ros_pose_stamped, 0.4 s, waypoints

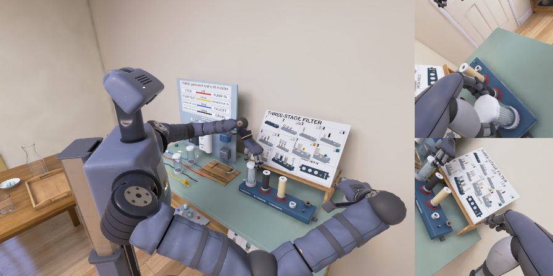R 697 -141 260, 29 31 -91, 22 90 38, 96, tips 15 -12 123, 21 106 124, 4 106 125, -13 107 122, -28 104 102. L 535 288 164, 0 1 -100, -49 87 1, 46, tips 16 -15 124, 24 -75 125, 6 -76 125, -10 -41 58, -21 -41 52. Base. Camera 213 -602 742, 9 91 -41, 99 -12 -3
right_pose: {position: {x: 0.6967, y: -0.1407, z: 0.2605}, orientation: {x: 0.139, y: 0.967, z: 0.176, w: 0.124}}
right_gripper: {position: 0.0960}
right_thumb: {thumb_x: 0.0150, thumb_y: -0.0120, thumb_z: 0.1231}
right_index: {index_x: 0.0211, index_y: 0.1057, index_z: 0.1242}
right_middle: {middle_x: 0.0040, middle_y: 0.1063, middle_z: 0.1253}
right_ring: {ring_x: -0.0125, ring_y: 0.1067, ring_z: 0.1216}
right_little: {little_x: -0.0281, little_y: 0.1044, little_z: 0.1022}
left_pose: {position: {x: 0.5350, y: 0.2877, z: 0.1638}, orientation: {x: 0.251, y: -0.968, z: -0.003, w: 0.001}}
left_gripper: {position: 0.0455}
left_thumb: {thumb_x: 0.0164, thumb_y: -0.0154, thumb_z: 0.1242}
left_index: {index_x: 0.0243, index_y: -0.0754, index_z: 0.1254}
left_middle: {middle_x: 0.0064, middle_y: -0.0764, middle_z: 0.1255}
left_ring: {ring_x: -0.0097, ring_y: -0.0411, ring_z: 0.0577}
left_little: {little_x: -0.0215, little_y: -0.0408, little_z: 0.0520}
base: {forward: 0.0000, left: 0.0000, turn_left: 0.000}

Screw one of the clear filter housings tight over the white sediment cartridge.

right_pose: {position: {x: 0.6976, y: -0.1398, z: 0.2599}, orientation: {x: 0.145, y: 0.966, z: 0.173, w: 0.126}}
left_pose: {position: {x: 0.5380, y: 0.2889, z: 0.1640}, orientation: {x: 0.060, y: -0.998, z: -0.004, w: 0.000}}
left_gripper: {position: 0.0304}
left_thumb: {thumb_x: 0.0164, thumb_y: -0.0527, thumb_z: 0.1132}
left_index: {index_x: 0.0223, index_y: -0.0564, index_z: 0.1213}
left_middle: {middle_x: 0.0060, middle_y: -0.0574, middle_z: 0.1194}
left_ring: {ring_x: -0.0102, ring_y: -0.0423, ring_z: 0.0566}
left_little: {little_x: -0.0215, little_y: -0.0420, little_z: 0.0508}
base: {forward: 0.0010, left: 0.0001, turn_left: 0.000}
